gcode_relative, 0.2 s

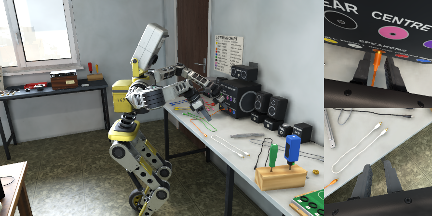R 423 -225 211, 57 0 -82, 1 -100 0, 23. L 595 363 63, 52 23 -82, 41 -91 0, 26. Base. Camera 306 -1468 698, -9 94 -33, 100 9 -4

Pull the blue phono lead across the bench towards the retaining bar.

T2 G91 G1 X-15.5 Y-7.3 Z24.2
